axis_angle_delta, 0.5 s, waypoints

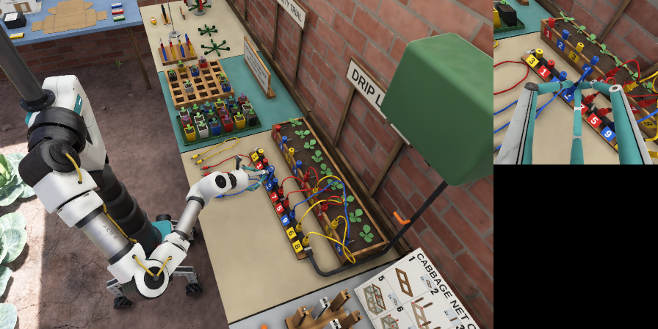R 625 -36 138, 70 44 -56, 50 -86 -6, 8, tips 0 -13 199, 6 7 197, -5 8 197. Base. Camera 436 -760 1156, 10 61 -79, 98 -18 -1

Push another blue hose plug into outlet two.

position: 5.6 0.9 -1.4; rotation: 0.28 -0.91 0.30 20.5; gripper: 1.2; thumb: 0.0 2.1 -0.7; index: -1.8 -1.4 -0.9; middle: 1.7 -1.5 -0.9
base: 0.0 0.0 0.0
